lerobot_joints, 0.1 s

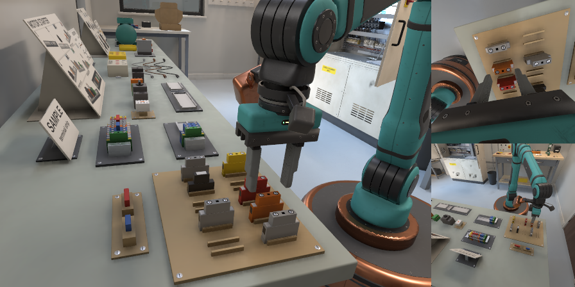R joints -15 9 99 0 72 115, 711 177 70, 0 0 -100, 99 -17 0, 50. Camera 973 490 312, -42 -80 -42, -90 44 5
{"j1.pos": -15.3, "j2.pos": 8.5, "j3.pos": 98.7, "j4.pos": -0.1, "j5.pos": 72.5, "j6.pos": 114.8, "grip.pos": 46}

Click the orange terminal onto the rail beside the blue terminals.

{"j1.pos": -15.2, "j2.pos": 8.6, "j3.pos": 98.7, "j4.pos": -0.1, "j5.pos": 72.4, "j6.pos": 114.7, "grip.pos": 46}
